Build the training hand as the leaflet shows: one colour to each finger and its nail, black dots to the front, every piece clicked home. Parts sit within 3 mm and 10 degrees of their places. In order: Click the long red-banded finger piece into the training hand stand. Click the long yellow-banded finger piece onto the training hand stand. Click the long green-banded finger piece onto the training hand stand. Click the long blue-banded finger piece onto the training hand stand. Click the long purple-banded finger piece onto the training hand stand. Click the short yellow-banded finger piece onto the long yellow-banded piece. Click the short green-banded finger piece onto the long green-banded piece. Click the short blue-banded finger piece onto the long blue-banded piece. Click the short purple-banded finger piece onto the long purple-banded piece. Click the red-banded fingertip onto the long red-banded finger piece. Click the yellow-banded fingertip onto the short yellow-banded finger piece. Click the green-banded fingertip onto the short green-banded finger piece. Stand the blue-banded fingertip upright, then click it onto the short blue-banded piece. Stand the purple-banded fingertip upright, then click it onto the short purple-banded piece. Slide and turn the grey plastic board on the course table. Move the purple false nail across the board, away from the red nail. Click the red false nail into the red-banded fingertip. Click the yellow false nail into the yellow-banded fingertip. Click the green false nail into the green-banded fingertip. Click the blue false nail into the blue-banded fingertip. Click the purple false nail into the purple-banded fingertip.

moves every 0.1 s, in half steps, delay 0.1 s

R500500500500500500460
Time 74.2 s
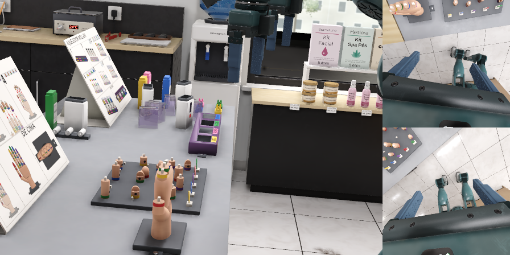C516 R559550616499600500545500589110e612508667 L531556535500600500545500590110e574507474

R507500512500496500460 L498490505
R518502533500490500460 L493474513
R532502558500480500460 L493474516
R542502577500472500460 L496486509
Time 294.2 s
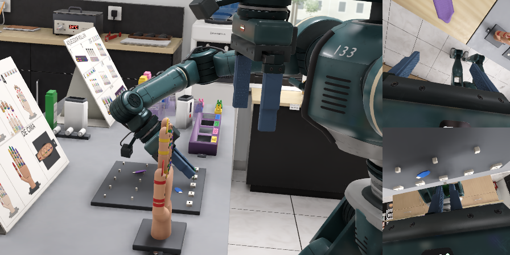C516 R509622573573568495507500600014e514567634 L523552438500600500481500598110e595506417

hold
hold
R498500501
R496500502
R498502501
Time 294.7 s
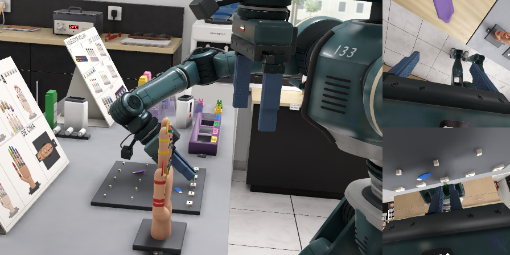C516 R509622573573568494508500600014e514568634 L524552438500600500481500598110e595506417

R500504500
R500506500
R500506500
hold
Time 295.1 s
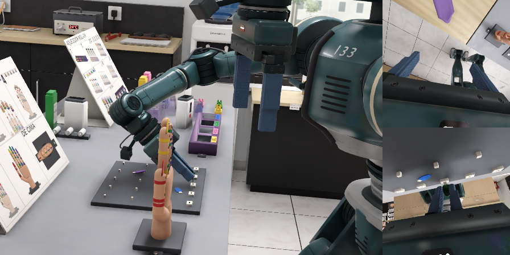C516 R509623573573568494508500600014e514568634 L524552438500600500481500598110e595506417

hold
hold
hold
R500504500
R500506500
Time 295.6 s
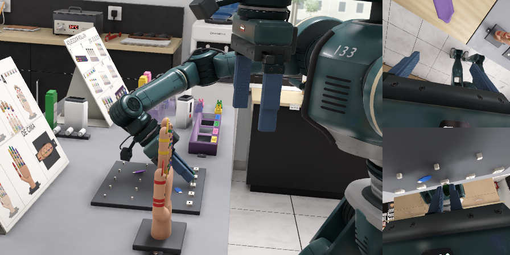C516 R509623573573568494508500600014e514568634 L524552438500600500481500598110e595506417

R500506500
hold
hold
hold
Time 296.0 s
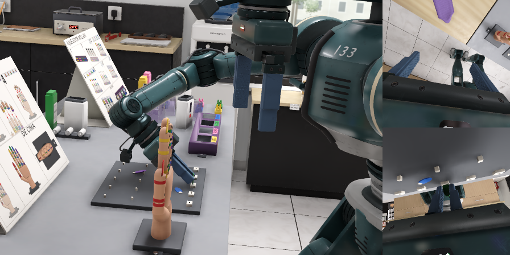C516 R509624573573568494508500600014e514569633 L524552438500600500481500598110e595506417

R500500500500500500509
hold
hold
hold
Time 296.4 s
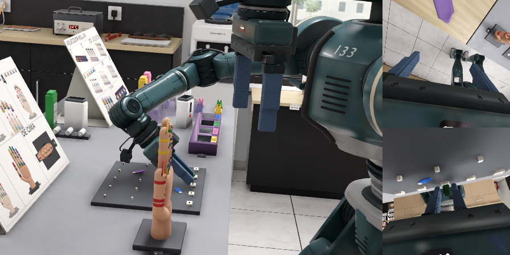C516 R509624573573568494508500600023e514569633 L524552438500600500481500598110e595506417

R501486502500498500500
R503462501501496502500
R501456502500482509500
R501474506498460522500
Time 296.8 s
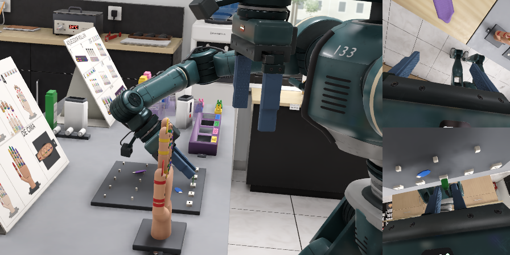C516 R509618573571571498502500600023e514566634 L524552438500600500481500598110e595506417

R500492509498444529500e485474485
R499500507494438531500e483460486
R497500504490438531500
R497500504487438530500
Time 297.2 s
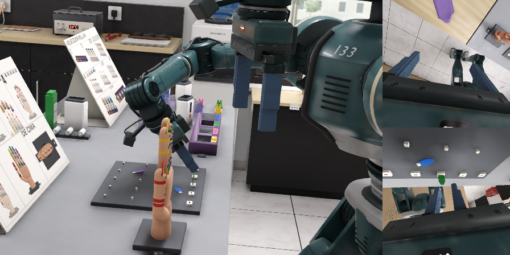C516 R509618574552583519465500594023e512561632 L524552438500600500481500598110e595505417

R496500502483438528500
R496500500479438525500
R496500497478440521500
R500500496475440521500e518488529
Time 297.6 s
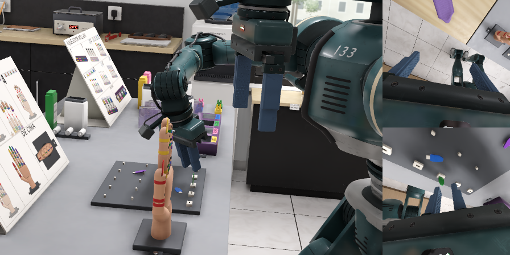C516 R508617575523594525427500568023e512558633 L523552438500600500481500598110e595506417

R502500495473440517500
R503500494471440514500
R505502493471442509500
R507506492472448506500
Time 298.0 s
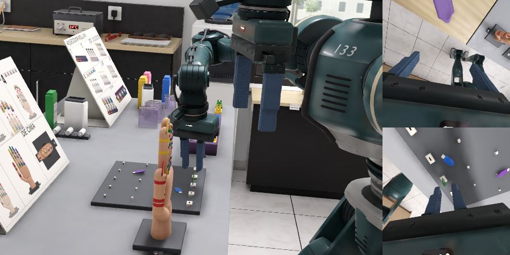C516 R509617573503599511404500529023e517557640 L524552438500600500481500598110e595505417

R508508493481464503500
R504504498492484502500
hold
R500500500
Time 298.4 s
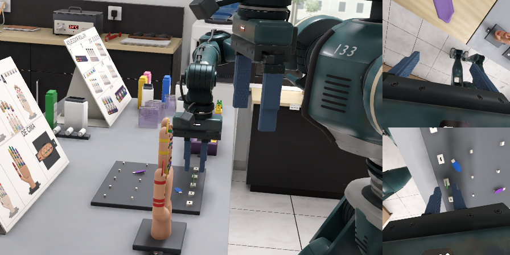C516 R510618572499600500400499508023e522557646 L524552438500600501481500598110e595505417

hold
R500508500499500498497
R498518501499498498500
R498524501500498500497
R500524500
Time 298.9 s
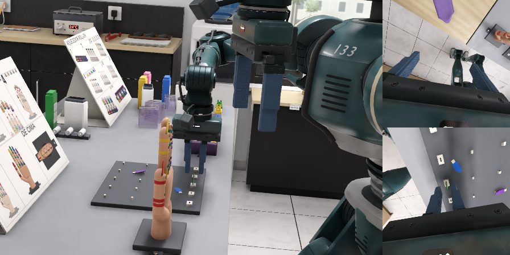C516 R510620572500600500400500508020e522558647 L524552438500600500481500598110e595505417

R500518500
hold
hold
hold
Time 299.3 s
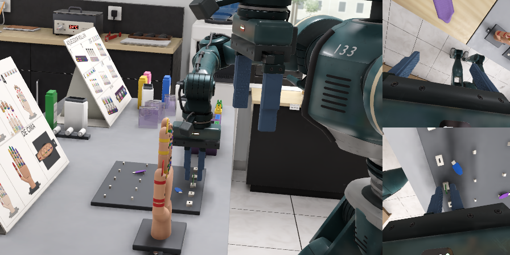C516 R510624572500600500400500507017e522560646 L524552438500600500481500598110e595505417

R500500500500500500483
hold
hold
hold
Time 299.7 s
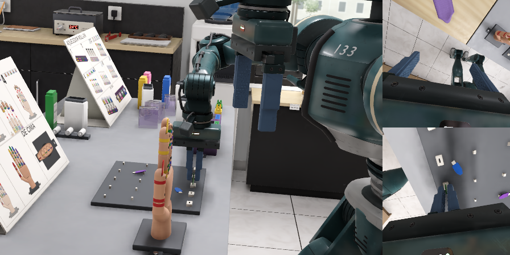C516 R509624572500600500400500507003e522560646 L524552438500600500481500598110e595505417

R500486500
R499460498
R497434486
R490418462
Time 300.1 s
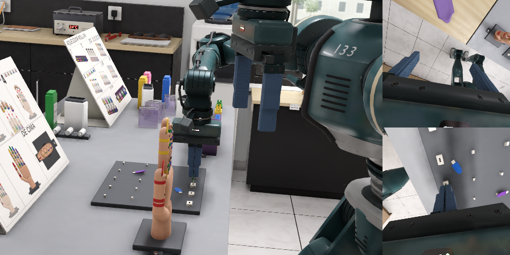C516 R509620572500600500400500507001e522558647 L523552438500600500481500598110e595505417

R484412438
R481412424
R481414415
R480418413
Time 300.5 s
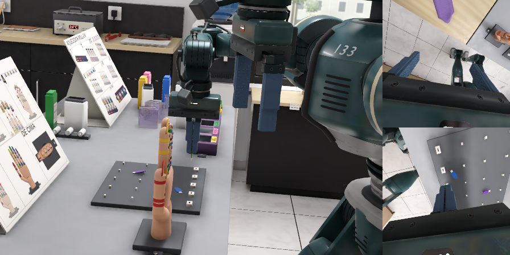C516 R507602561500600500400500507001e513552636 L523552438500600500481500598110e595505417

R479420411500502500500
R478422410
R478424407e475450404
R480426406e486436405
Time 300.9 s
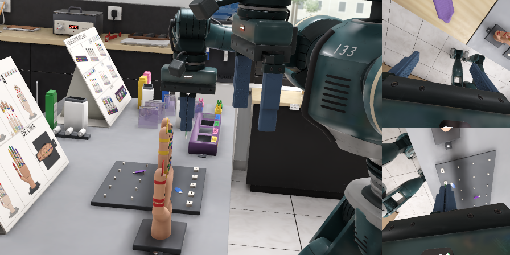C516 R503584542500600500400500508001e504544616 L523552438500600500481500598110e595505417

R478428405e497428403
R477428403498502501500e504438404
R478438407
R480448413
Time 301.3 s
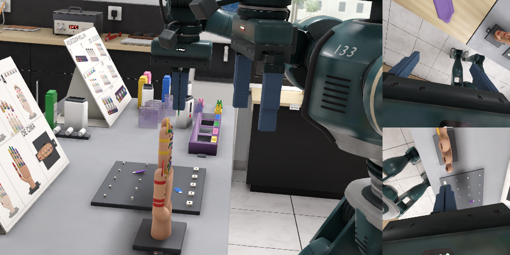C516 R499568521501600500400500508001e503530595 L524552438500600500481500598110e595505417

R484466429e519462423
R488490449e518470449
R491504471
hold
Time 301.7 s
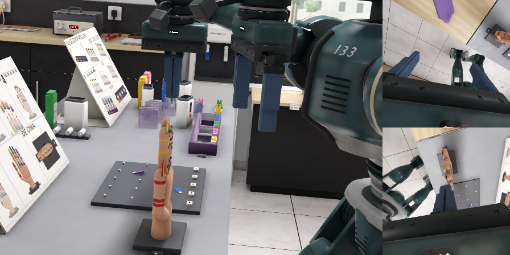C516 R496561506500600500400500509001e506523578 L524552438500600500481500598110e595505417

hold
R500500500
hold
R500506500
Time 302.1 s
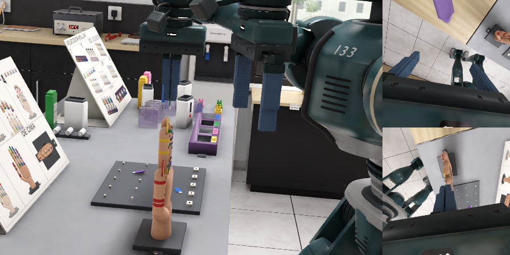C516 R495561504500600500400500509001e507523577 L524552438500600500481500598110e595506417

R501518502
R502522504
R501520502
R498516501
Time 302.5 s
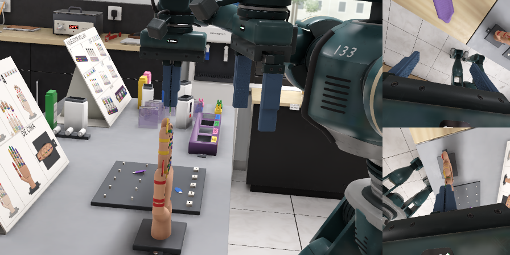C516 R496565505500600500400500509001e506524578 L523552438500600500481500598110e595506417

R496514500
R496512502
R498512501
R500514500
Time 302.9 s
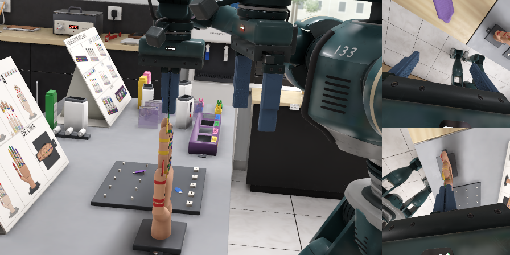C516 R495568505500600500400500509001e505526578 L524552438500600500481500598110e595506417

R500516500
R500516500
R500516500
R500518500
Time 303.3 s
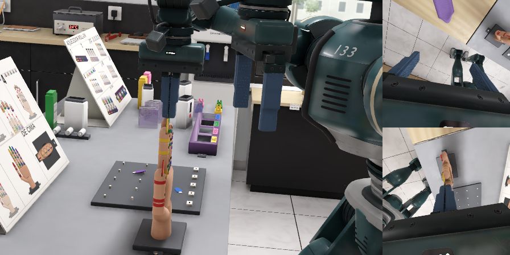C516 R495569505500600499400500509001e505527579 L524552438500600500481500598110e595505417

R500518500
R500516500
R500510500502500499500
R500506500
R500500500
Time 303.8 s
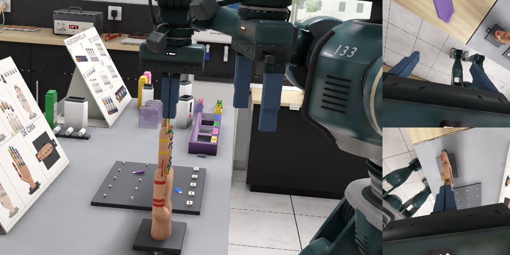C516 R495570505500600499400500509001e505528579 L524552438500600500481500598110e595506417

R500498500
hold
hold
hold
R500498500500500500520
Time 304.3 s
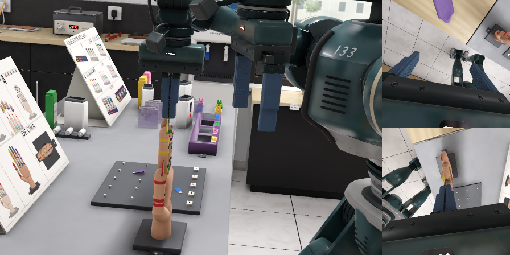C516 R495570505500600500400500509001e505527578 L523552438500600500481500598110e595506417

hold
hold
hold
R500496500
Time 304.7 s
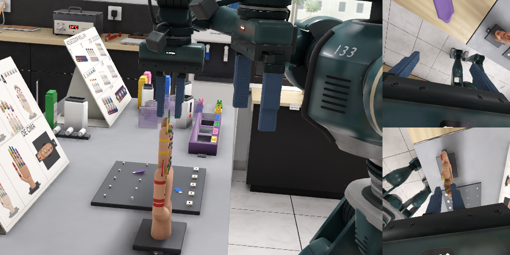C516 R495569505500600500400500509021e505527578 L524552438500600500481500598110e595506417

R501476502
R501460511e507474508
R503476544500496500500
R507510579500492500500
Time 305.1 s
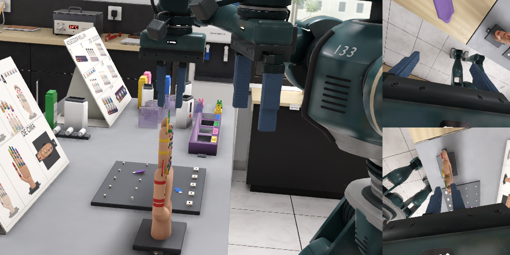C516 R495564506500600500400500509021e506525579 L524552438500600501481500598110e595505417

R508544594500486500500
R511566594502484499500
R511578590502480499500e496542593
R510580588501480497500e504540591
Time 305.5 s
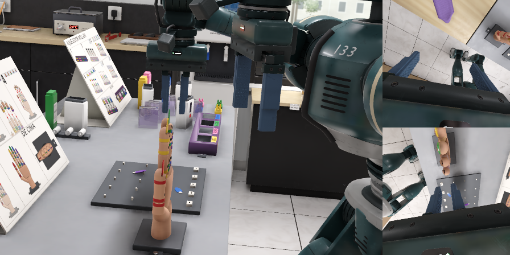C516 R497574526499600500400499498021e503529598 L524552438500600501481499598110e595505417

R510584586499478498500
R509586582500478500500
R509586579500478500500
R508586578502480499500
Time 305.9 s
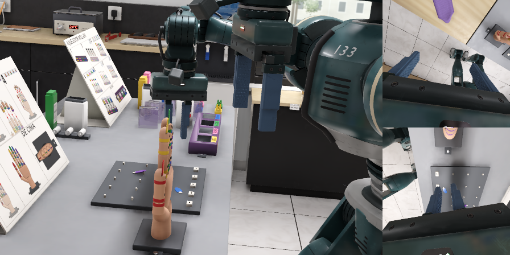C516 R498592544500600500402500482021e505539617 L524552438500600501481499598110e595506417

R510590577502482499500
R508590573500482500500
R507584562500486500500e533532555
R507574551500490500500e528522542
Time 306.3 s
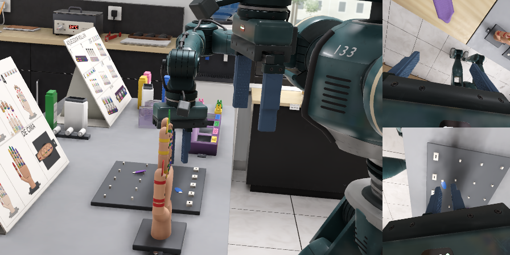C516 R500611560500600500405500469021e511550632 L523552438500600501481499598110e595506417

R505558534500494500500
R503544519
R499524507
hold
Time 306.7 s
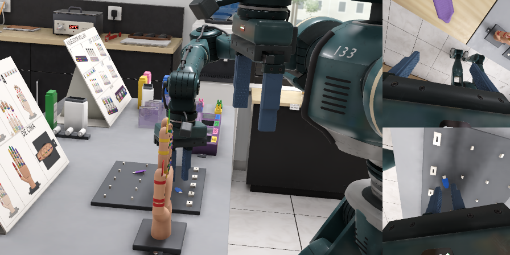C516 R501623566500600500406500465021e515554639 L524552438500600501481500598110e595506417

R500500500
hold
R500502500
R500512500500498500500
R500524500
R500526500500498500500
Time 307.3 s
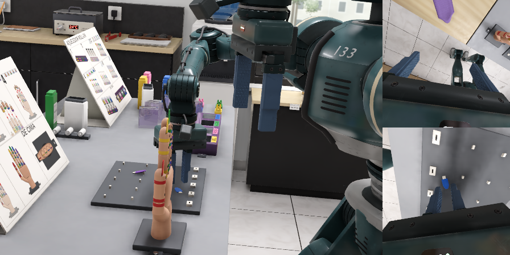C516 R501624566500600500406500465021e515555639 L524552438500600500481500598110e595506417

R500520500
R500510500
R500504500
hold
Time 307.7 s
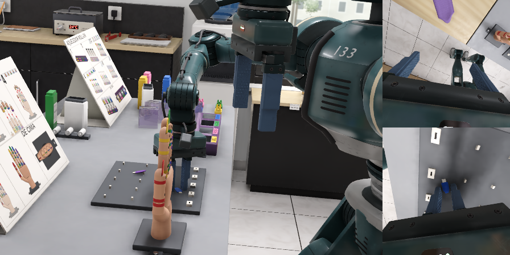C516 R501628566500600500407500464021e515557638 L524552438500600500481500598110e595506417

hold
R500502500500500500497
hold
R500502500501500497497
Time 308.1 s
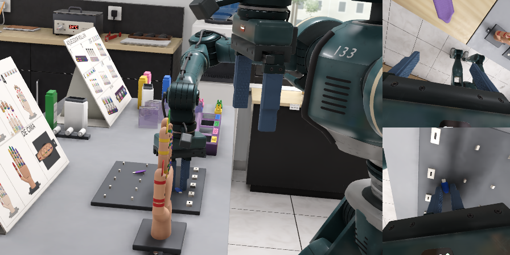C516 R500628566499600500407499464018e515557638 L524552438500600500481500598110e595506417

hold
R502502499500500500497
hold
R502502499500500500497
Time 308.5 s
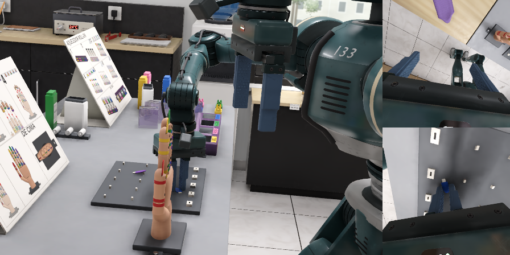C516 R500628566500600500407500464014e515557638 L523552438500600500481500598110e595506417

hold
R496492502502506499497
R489472506502516499497
R478462510505538502497
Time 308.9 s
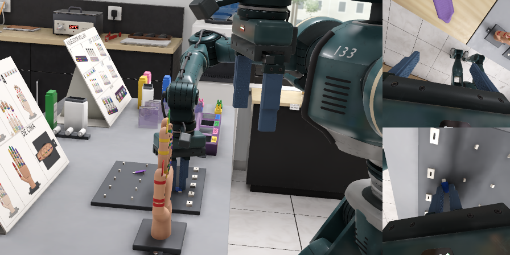C516 R500627566500600501406500467013e515557638 L523552438500600500481500598110e595506417

R471470514510560501497
R467482514512574500500
R468488513511580499497e490490485
R473490513511580499500
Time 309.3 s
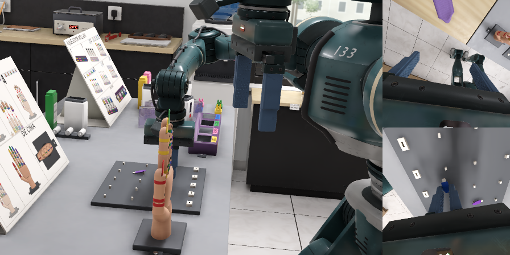C516 R494621569501600507401500512013e514555637 L523552438500600500481500598110e595506417

R474492512512580498500
R474496512511580494500
R474496512510580492500
R476498511508580493500
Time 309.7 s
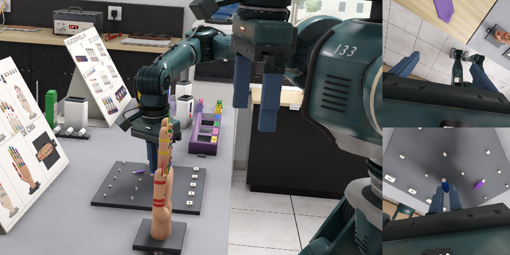C516 R488620572512599511430501571013e512554634 L523552438500600500481500598110e595505417

R475498509508580493500e497500495
R473502508506580490500e498500496
R471504509503580489500e499504498
R469512510502570492500e499508498
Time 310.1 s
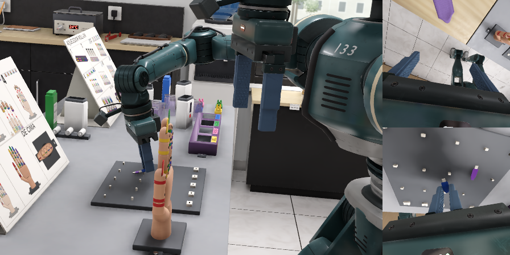C516 R483620573522597506475500597013e511554633 L524552438500600500481500598110e595505417

R473522508502550495500
R481524506501528497500
R490514503500512500500
hold
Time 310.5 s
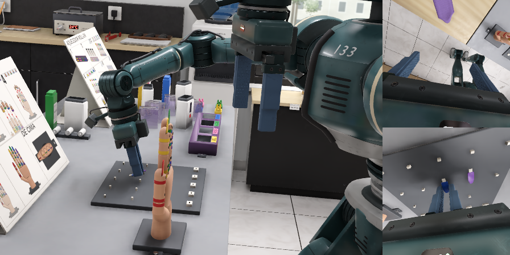C516 R477624575527596498507500600013e511557632 L523552438500600500481500598110e595505417

R500500500
hold
R500504500
R502510499500500500500
R502514499
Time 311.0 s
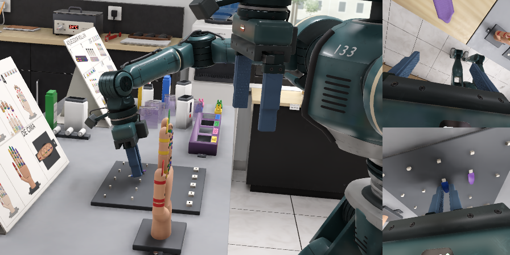C516 R477624575527596498508500600013e511557632 L524552438500600500481500598110e595505417

R500512500
R498508501
hold
hold
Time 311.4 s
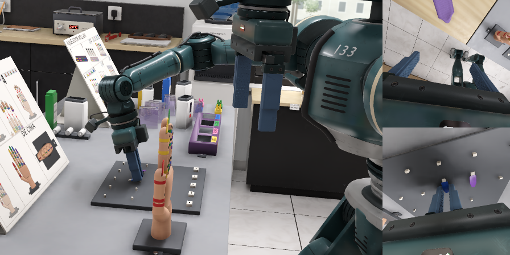C516 R477626575527596498508500600013e511558632 L524552438500600500481500598110e595505417

hold
R500500500500502500510
hold
hold
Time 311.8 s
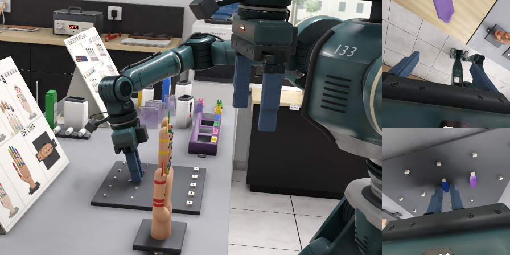C516 R477627575527596498509500600022e511558632 L524552438500600500481500598110e595505417

hold
R500500500501500511500
R498498501504498532500
R496498502504498548500
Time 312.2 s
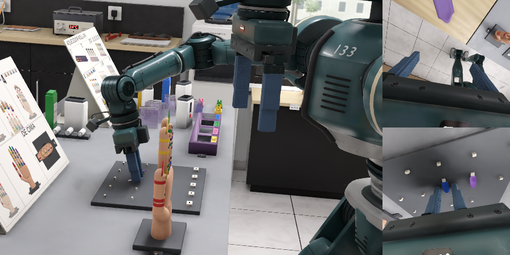C516 R477627575521598499509499600023e511558633 L523552438500600500481500598110e595505417

R494498501505500554500
R494500501505500554500
R494502501504498553500
R494502501506498552500e514500517
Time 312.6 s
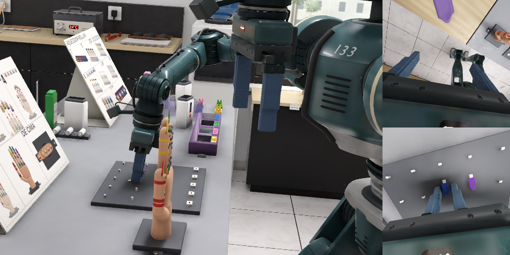C516 R476626575481598502508500600023e517556640 L523552438500600501481500598110e595505417

R494502501506500552500
R493500499503500542500
hold
R497500499501500506500
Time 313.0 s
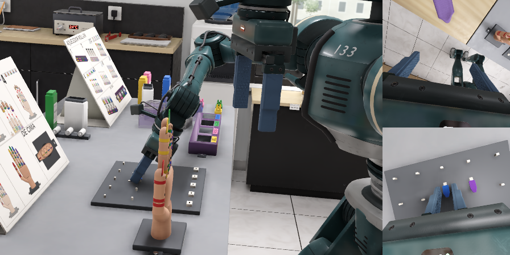C516 R475627575451587504508500600023e519558643 L524552438500600500481500598110e595505417

hold
hold
hold
R500500500500500500497
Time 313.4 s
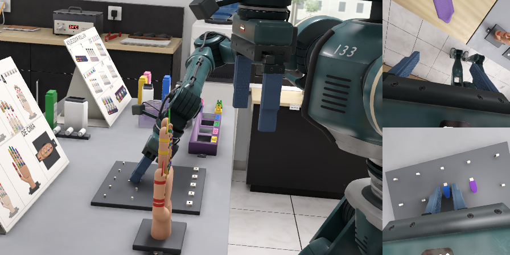C516 R475627575450587504508500600023e519558643 L524552438500600500481500598110e595505417

hold
R500500500500500500497
hold
R500500500500500500497
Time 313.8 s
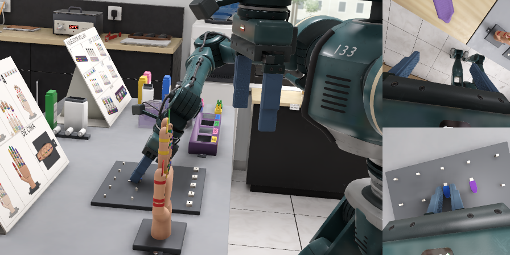C516 R475627575450586504508500600017e519558643 L524552438500600500481500598110e595505417

hold
R500500500500500500497
hold
R500500500500500500497
